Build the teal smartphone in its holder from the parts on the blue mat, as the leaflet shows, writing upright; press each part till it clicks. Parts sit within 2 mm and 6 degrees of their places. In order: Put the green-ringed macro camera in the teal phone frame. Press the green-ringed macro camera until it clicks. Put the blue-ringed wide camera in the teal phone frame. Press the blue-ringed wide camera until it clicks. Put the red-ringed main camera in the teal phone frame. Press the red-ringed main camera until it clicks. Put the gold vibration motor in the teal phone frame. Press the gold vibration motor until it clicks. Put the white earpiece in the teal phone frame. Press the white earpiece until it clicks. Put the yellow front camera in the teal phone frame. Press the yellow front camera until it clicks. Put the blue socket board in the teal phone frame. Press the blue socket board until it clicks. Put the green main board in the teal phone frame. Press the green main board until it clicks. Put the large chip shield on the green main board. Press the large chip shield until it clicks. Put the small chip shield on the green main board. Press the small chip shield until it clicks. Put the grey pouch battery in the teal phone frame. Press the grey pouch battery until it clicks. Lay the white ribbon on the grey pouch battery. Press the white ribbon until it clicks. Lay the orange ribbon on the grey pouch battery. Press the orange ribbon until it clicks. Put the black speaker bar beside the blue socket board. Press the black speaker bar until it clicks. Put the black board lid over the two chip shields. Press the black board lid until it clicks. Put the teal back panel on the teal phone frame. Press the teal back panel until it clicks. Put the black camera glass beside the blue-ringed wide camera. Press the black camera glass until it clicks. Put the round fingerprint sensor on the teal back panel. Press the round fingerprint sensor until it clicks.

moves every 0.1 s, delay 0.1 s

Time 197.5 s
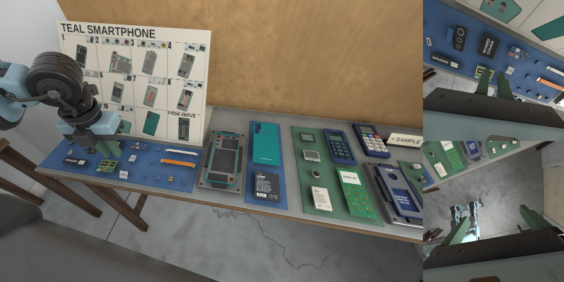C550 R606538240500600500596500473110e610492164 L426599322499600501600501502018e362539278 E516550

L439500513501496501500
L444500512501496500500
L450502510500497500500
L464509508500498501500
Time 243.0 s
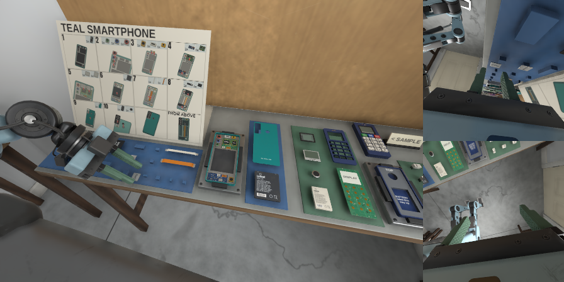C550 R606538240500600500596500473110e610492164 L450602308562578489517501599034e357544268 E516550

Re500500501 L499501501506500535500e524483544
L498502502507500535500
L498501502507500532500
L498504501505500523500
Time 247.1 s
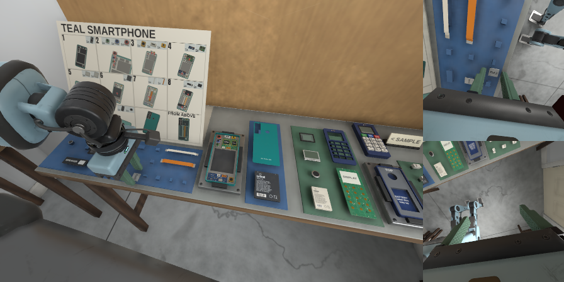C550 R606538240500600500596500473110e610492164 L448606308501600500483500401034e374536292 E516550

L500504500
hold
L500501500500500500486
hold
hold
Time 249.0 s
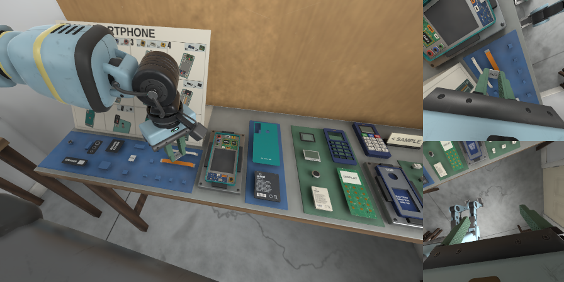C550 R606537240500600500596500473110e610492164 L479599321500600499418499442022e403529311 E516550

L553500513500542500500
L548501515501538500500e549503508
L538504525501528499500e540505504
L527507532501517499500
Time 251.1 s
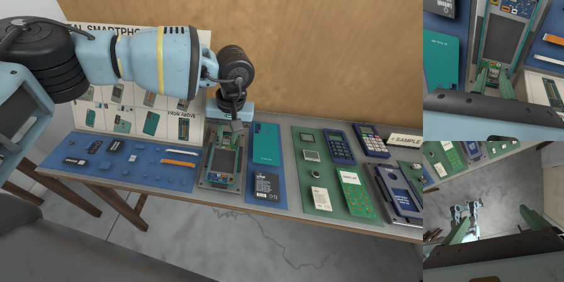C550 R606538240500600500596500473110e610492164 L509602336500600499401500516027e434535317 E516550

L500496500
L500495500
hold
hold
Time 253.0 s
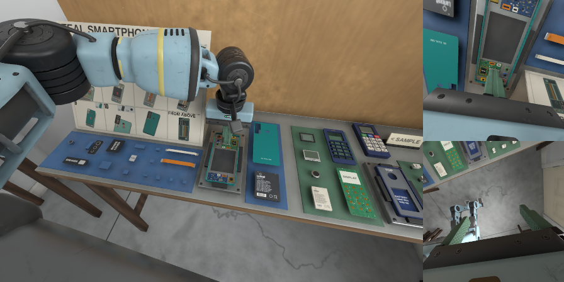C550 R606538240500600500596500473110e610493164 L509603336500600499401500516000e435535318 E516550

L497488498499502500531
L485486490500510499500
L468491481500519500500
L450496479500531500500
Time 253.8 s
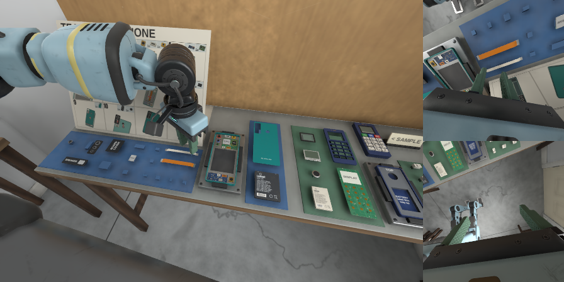C550 R606537240500600500596500473110e610492164 L479598326500600499435500576031e407532313 E516550

L436500496500544501500e444506470
L439500493500542501500e447507466
L446502491500537501500e455507466
L460507492500528501500e468507473
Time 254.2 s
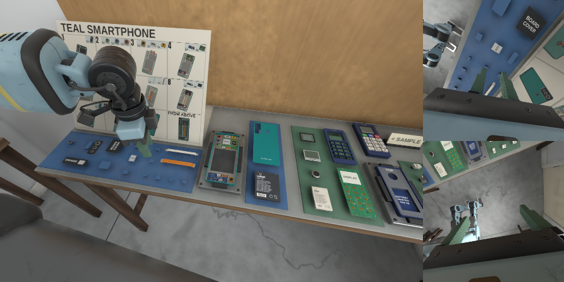C550 R606537240500600500596500473110e610492164 L452598324499600499492501600031e382535300 E516550

L475511495500518500500
L489509498500509500500
L497503499
hold
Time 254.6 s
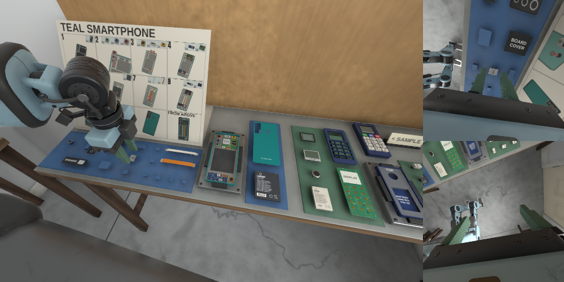C550 R606537240500600500596500473110e610492163 L442602322499600500516500599031e372537291 E516550

hold
L500504501
L501507501500501501500
L501508500
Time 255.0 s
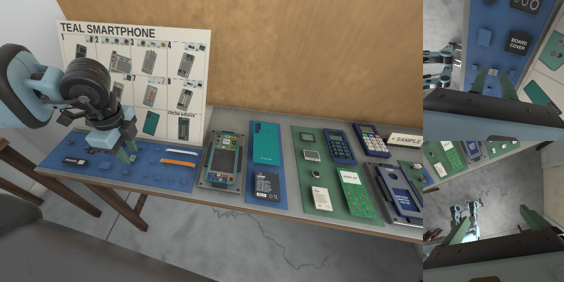C550 R606537240500600500596500473110e610492164 L442603322499600500515500599031e372538291 E516550

L501506500500501500500
L500504500
hold
hold
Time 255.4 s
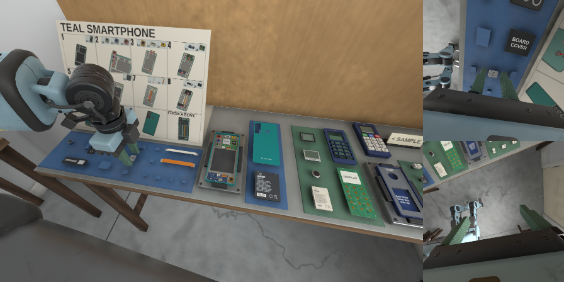C550 R606537240500600500596500473110e610492164 L443605322498600500517500599031e373539292 E516550

L500500500500500500487
hold
hold
hold
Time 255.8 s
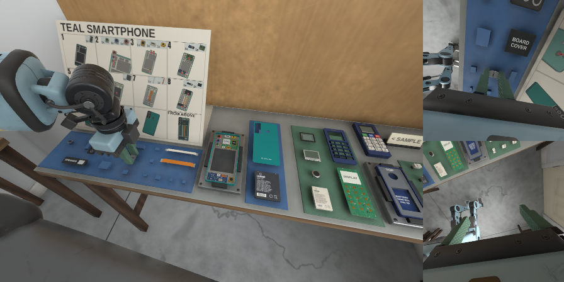C550 R606537240500600500596500473110e610492164 L443605322498600500517500599020e373539292 E516550

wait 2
L500494500
L502488500
L512486502
L526487504
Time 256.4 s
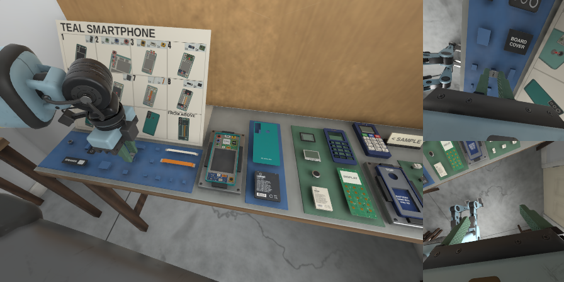C550 R606537240500600500596500473110e610492164 L445601322498600500517500599020e374537293 E516550

L542492508e535490529
L553497510e546490534
L558500509e551492533
L559500507
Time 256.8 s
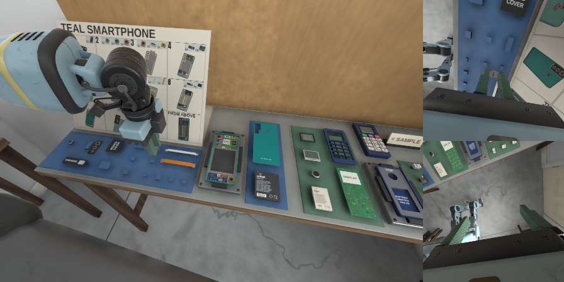C550 R606538240500600500596500473110e610492164 L462599326498600500517500599020e387534303 E516550

L558500504
L557501501
L557500500
L557500501500499500500e555499511
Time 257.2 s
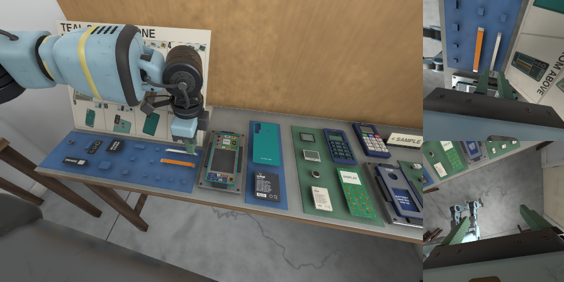C550 R606537240500600500596500473110e610492164 L491599327498600500517500599020e416534315 E516550

L553500506e553500507
L548500511e548502503
L536504517e539506501
L525506519e526504499
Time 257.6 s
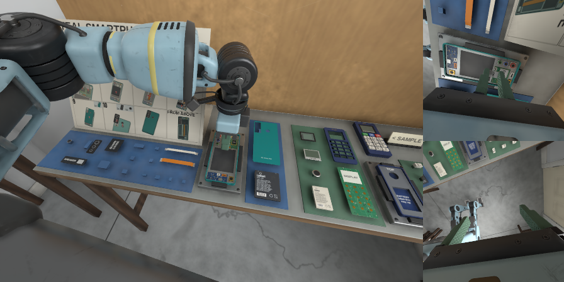C550 R606537240500600501596500473110e610492163 L511599332497600500516500599020e437534317 E516550

L512508513
hold
hold
hold
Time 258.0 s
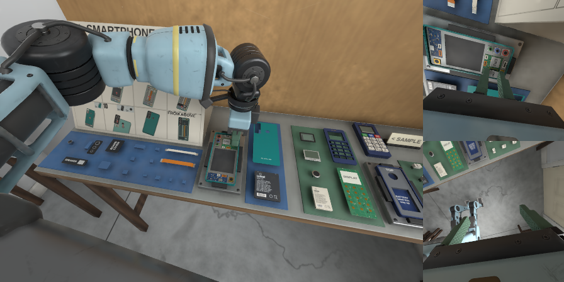C550 R606537240500600500596500473110e610492164 L514601335498600500516500599020e441535317 E516550

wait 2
L500501500
L500502500500501500500
L500503500
L500503500
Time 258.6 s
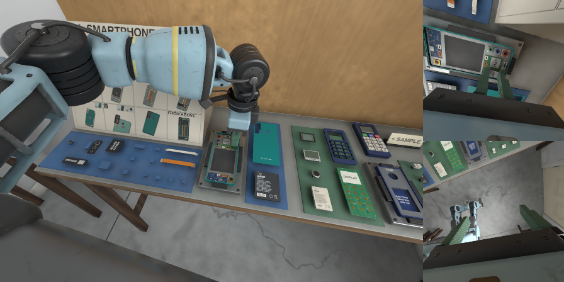C550 R606537240500600500596500473110e610492164 L514602335498600500517500599020e441536317 E516550

hold
L500501500500500500504
hold
hold
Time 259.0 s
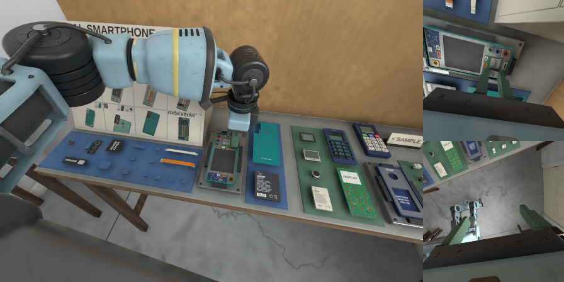C550 R606537240500600500596500473110e610492164 L514602335498600500517500599024e441536317 E516550

hold
L500499500
L500496500
L500494500
hold
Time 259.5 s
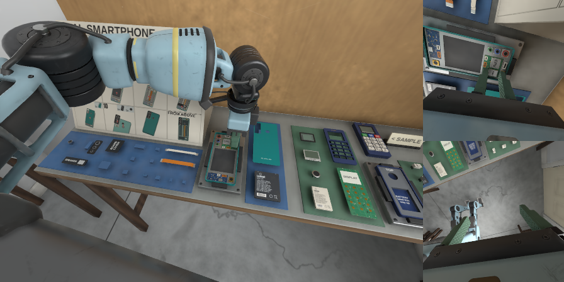C550 R606537240500600500596500473110e610492164 L514602335498600500517500599024e441536317 E516550

L500498500
hold
hold
L500500500500500499476
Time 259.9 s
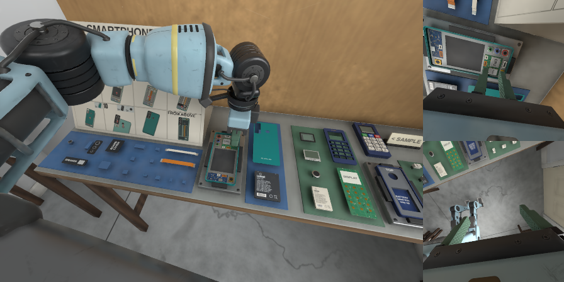C550 R606537240500600500596500473110e610492164 L514600335498600500517500599024e441535317 E516550

L500501499499499499500
L499503499
L500504500500500500500
L500505500
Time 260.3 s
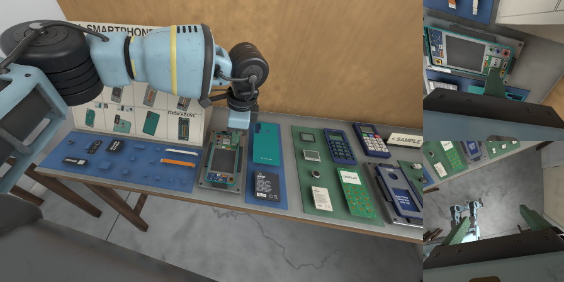C550 R606537240500600500596500473110e610492164 L514601335499600499516501599000e440536317 E516550

L500505500
L500505500
L500505500
L500506500
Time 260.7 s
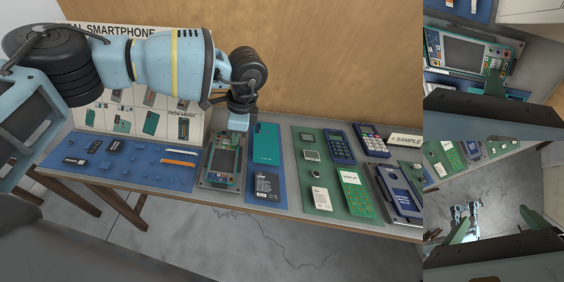C550 R606537240500600500596500473110e610492164 L514603335499600500516500599000e440537317 E516550

L500507500
hold
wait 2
L500497500
L501488498500500500540
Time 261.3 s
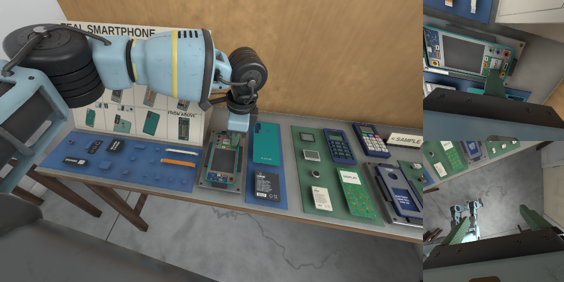C550 R606537240500600500596500473110e610492164 L514603335499600500516500599000e440537318 E516550

L507486488500500500540
L513491474500500500540
L522496458500500500540
L528499448500500500540
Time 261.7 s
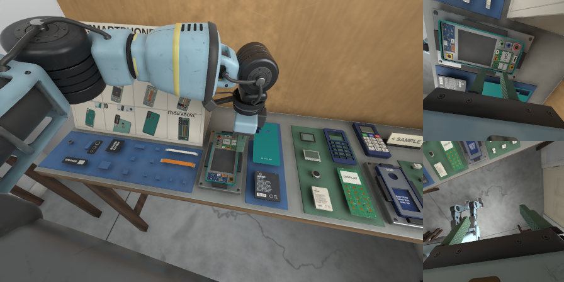C550 R606537240500600500596500473110e610492164 L520598324499600500516500599046e444534317 E516550

L529500447500501501539
L525500453
L518504465
L512509478
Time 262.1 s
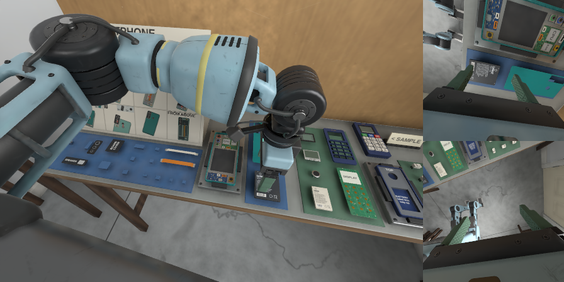C550 R606537240500600500596500473110e610492164 L530598306498600500517500599085e453533315 E516550

L506508489
Le503499499
hold
hold
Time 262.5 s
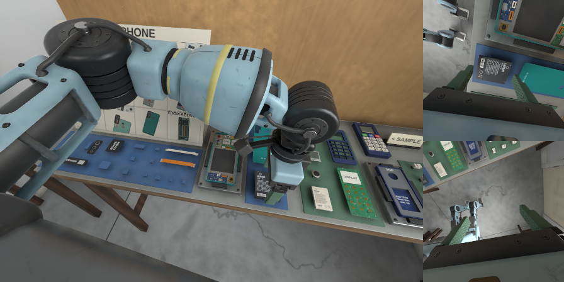C550 R606537240500600500596500473110e610492164 L532601302498600500517500599085e458534314 E516550

L500504500
L500508500500499500500
L500508500
L500506500
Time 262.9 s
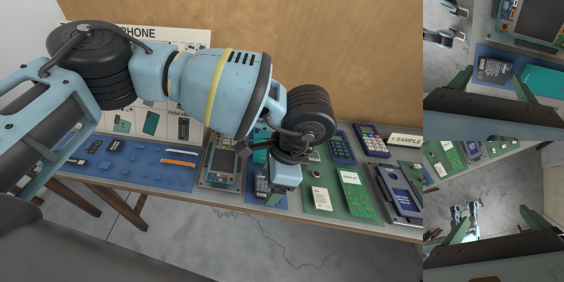C550 R606537240500600500596500473110e610492164 L532603302498600500516500599085e458535314 E516550

hold
L500501500
L500500500500500500486
hold
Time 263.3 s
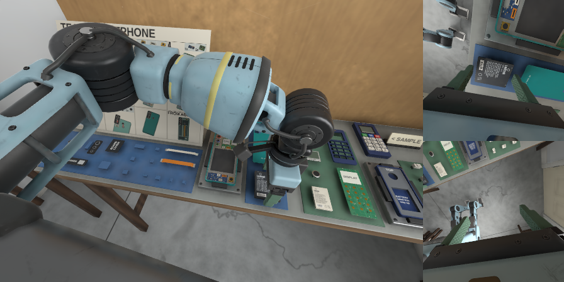C550 R606537240500600500596500473110e610492164 L532604302498600500516500599085e458536314 E516550

hold
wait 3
L500495500
L498489501
L490485507
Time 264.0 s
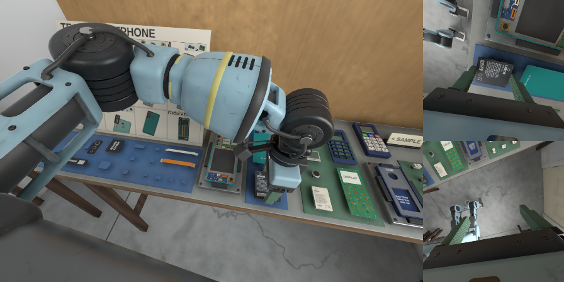C550 R606537240500600500596500473110e610492163 L532603302498600500516500599074e458535314 E516550

L480486514
L467491523
L459497529
L457500530e456497505
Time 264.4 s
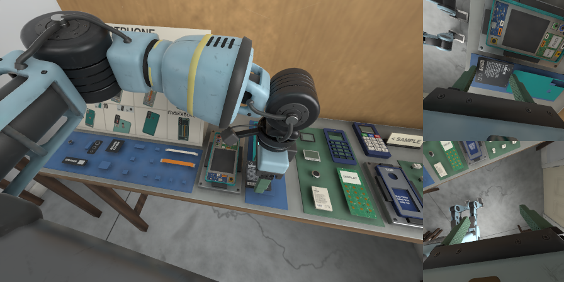C550 R606537240500600500596500473110e610492164 L522598309498600500516500599074e443533317 E516550

L463501525500500499500
L473504519
L482509512
L492506506
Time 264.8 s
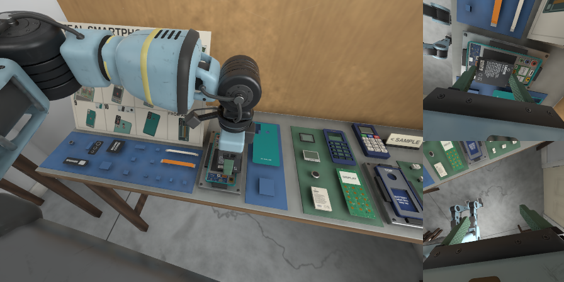C550 R606538240500600500596500473110e610492164 L508600319499600500516500599074e430534317 E516550

hold
L500500500
hold
L500501500
L500503500
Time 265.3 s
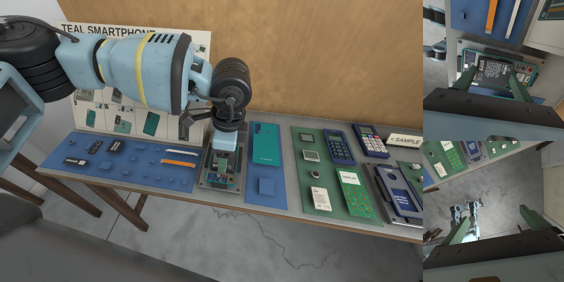C550 R606538240500600500596500473110e610492164 L506601320499600500516500599074e430534317 E516550

L500505499
L500504499500501500500
L500503500
hold
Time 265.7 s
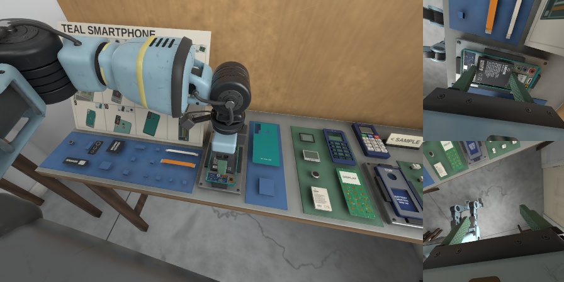C550 R606538240500600500596500473110e610492164 L506603320499600500517500599074e430535317 E516550

L500501500500500500505
hold
hold
hold
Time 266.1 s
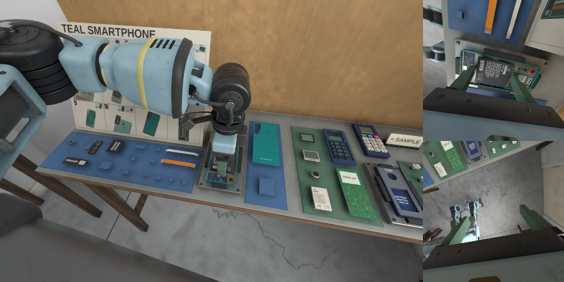C550 R606538240500600500596500473110e610492164 L506603320499600500517500599079e430535317 E516550

L500499500
L500496500
L500493500
hold
hold
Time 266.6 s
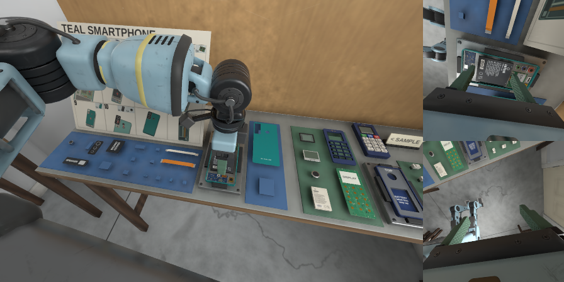C550 R606538240500600500596500473110e610492164 L506601320499600500517500599079e430534317 E516550

hold
L500500500500500501460
L500500500500500501460
L500500500500499500460
L500500500500499500460
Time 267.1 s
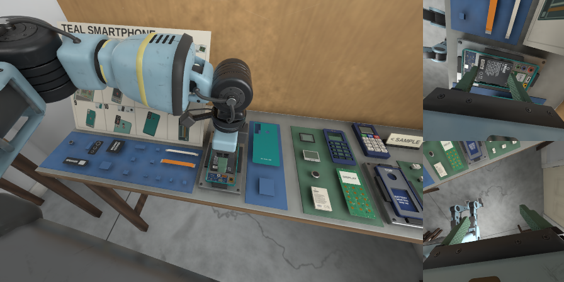C550 R606538240500600500596500473110e610492164 L506601320498600500517500599053e430534317 E516550

L500500500500500500460
L500500500500500501469
L500502500
L500503500500500500500
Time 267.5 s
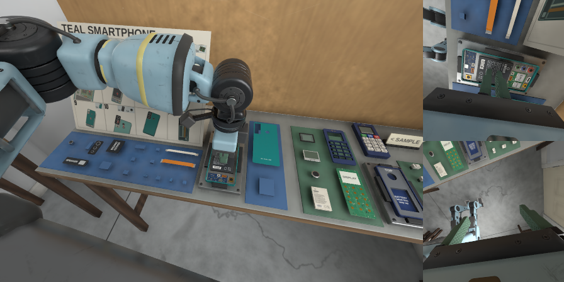C550 R606538240500600500596500473110e610492164 L506601320498600500516500599000e431534317 E516550

L500504500
L500504501
L500506500
L500507500
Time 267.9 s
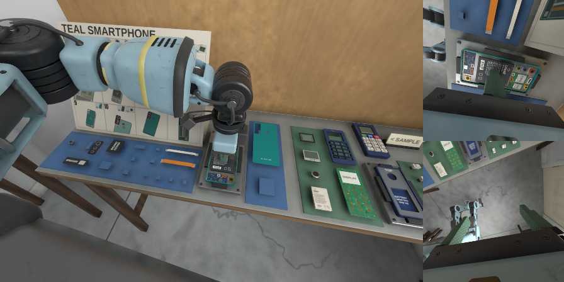C550 R606538240500600500596500473110e610492164 L506603320498600500516500599000e431535318 E516550

L500510500
L500511500
hold
hold
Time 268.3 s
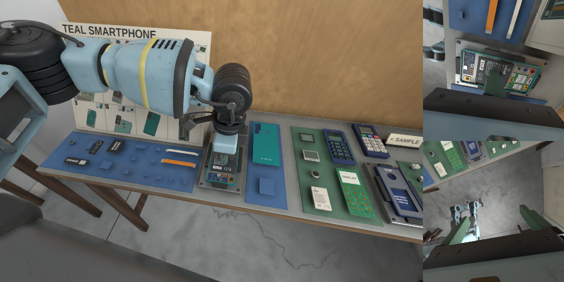C550 R606538240500600500596500473110e610493164 L506603320499600501516500599000e431536318 E516550

L500501500
L500494500
L500492500
hold
hold
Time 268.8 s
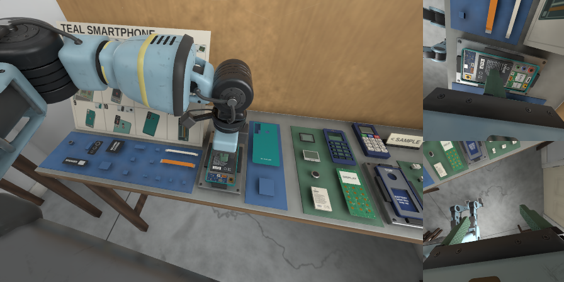C550 R606538240500600500596500473110e610492164 L506601320498600500516500599000e430534317 E516550

hold
L489496503500500500518
L476493507
L462494510e463494496
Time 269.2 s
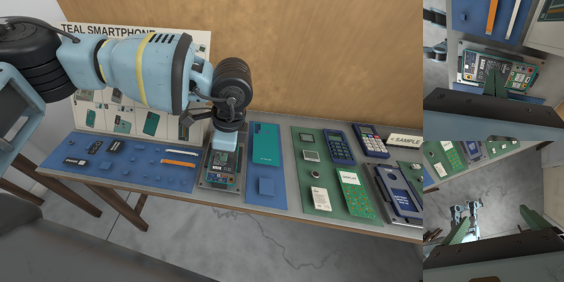C550 R606538240500600500596500473110e610492164 L503600321498600500516500599015e425534317 E516550

L453498512e455495493
L452500512
L457500512500499499500
L468506508
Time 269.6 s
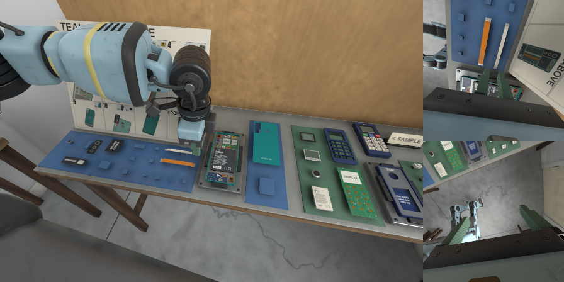C550 R606537240500600501596500473110e610492163 L484598325498600500516500599018e407533313 E516550

L480509505
L491507503
L497503501
hold
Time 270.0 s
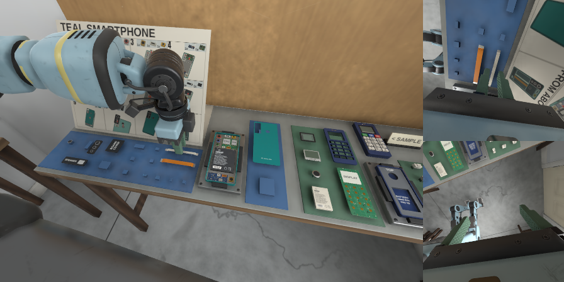C550 R606537240500600500596500473110e610492163 L476601327499600500515500599018e402534311 E516550

hold
L501504500500501500500
L501507500
L501508500500501500500
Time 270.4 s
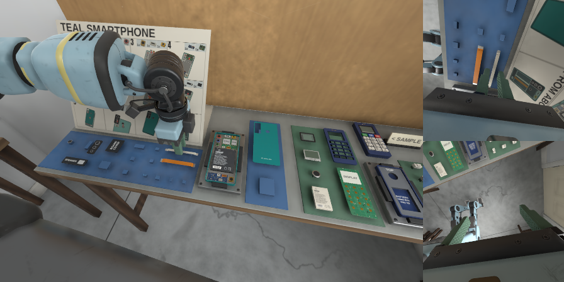C550 R606537240500600500596500473110e610492164 L476602327499600500516500599018e402535311 E516550

L500506500
L500504500
hold
hold
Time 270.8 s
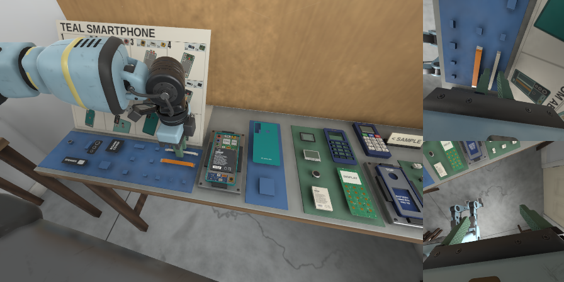C550 R606537240500600500596500473110e610492164 L476604327499600500517500599018e402536311 E516550

L500500500500500500494
hold
L500500500500500500496
hold
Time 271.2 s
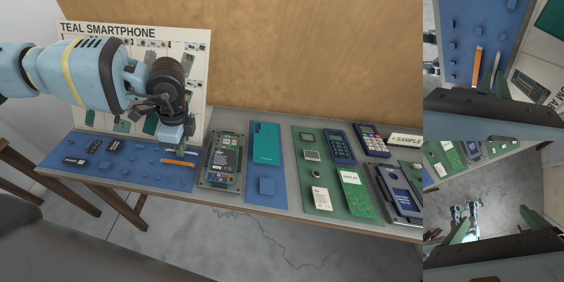C550 R606537240500600500596500473110e610492164 L476604327499600500517500599007e402536311 E516550

L500500500500500500497
hold
hold
L500494500500500500509
L501488500500502500500
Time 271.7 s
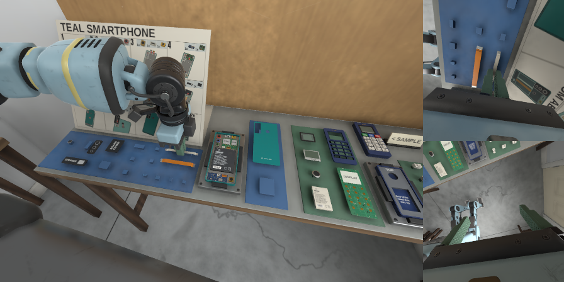C550 R606537240500600500596500473110e610492163 L476604327499600500517500599006e402536311 E516550

L506482499500509500500
L512486496500519500500e510490503
L519493494500531501500
L526498493500541501500
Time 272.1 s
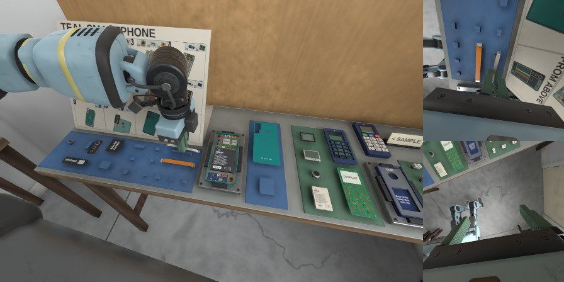C550 R606537240500600500596500473110e610492164 L479599326499600500530500595007e404533312 E516550

L528500492499545500500
L529500492499546500500
L528500492500546499500e528501506
L528500493500545499500e526498504
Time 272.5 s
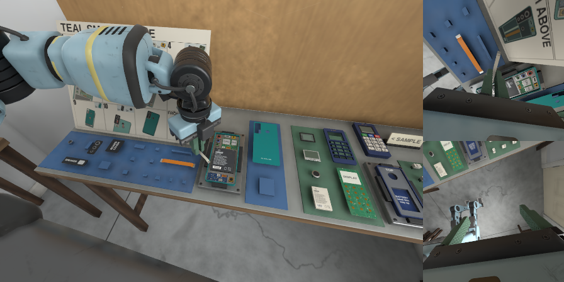C550 R606537240500600500596500473110e610492164 L492598323498600500586502551007e418534316 E516550

Re501500500 L526500493500541500500
L523501494501536500500
L516507495500527500500e517503502
L511505498500518499500e511501501
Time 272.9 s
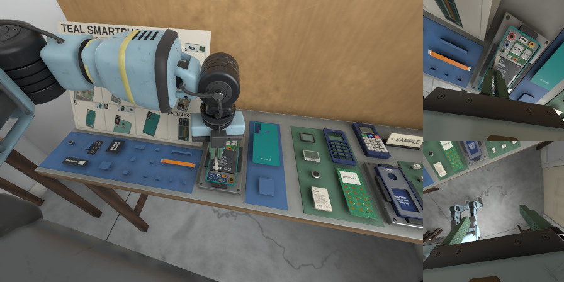C550 R606538240500600500596500473110e610492164 L502599320498600501600502501007e425535317 E516550

L505506498500509500500e505504501
Re500499500 Le501502500
hold
hold
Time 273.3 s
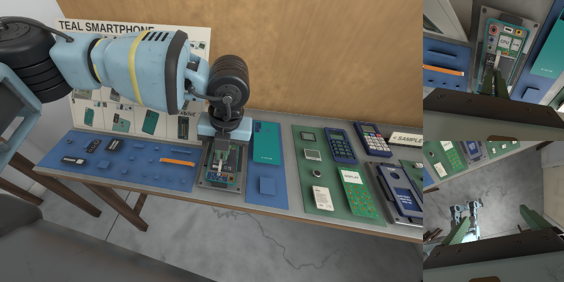C550 R606536240500600500596500473110e610492163 L505600319498600501599502484007e428535317 E516550

hold
hold
L500502500
L500504500500501499500
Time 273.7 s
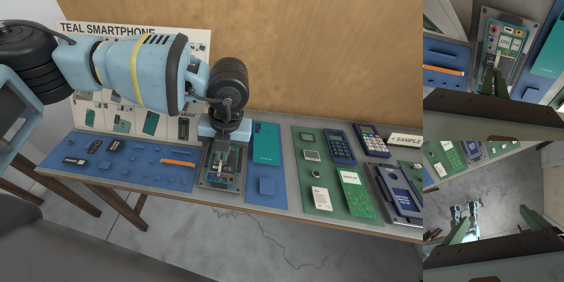C550 R606537240500600500596500473110e610492164 L505601319499600501599502484007e428535317 E516550

L500504500
L499502500500500500500
L500502500
L500501500500500500510
